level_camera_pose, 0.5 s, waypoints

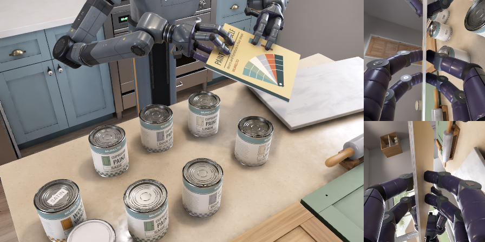R 144 498 1011, 94 14 -32, -4 95 30, 0, tips 22 -10 174, 22 7 173, -22 8 172, -22 -10 174. L 256 505 1050, -34 26 -90, -18 93 33, 0, tips 22 8 172, 22 -8 172, -22 -8 172, -22 8 173. Camera 1690, 0 61 79, 100 0 0
R536624503594514468496595530000t500500500i500500500m500500500r500500500 L564626513466526410482593533000t500500500i500500500m500500500r500500500

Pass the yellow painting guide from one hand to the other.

R534624503594513468496595530024t500483501i500519502m500518502r500483501 L564626513466525410482593533000t500477486i500538475m500536475r500463474
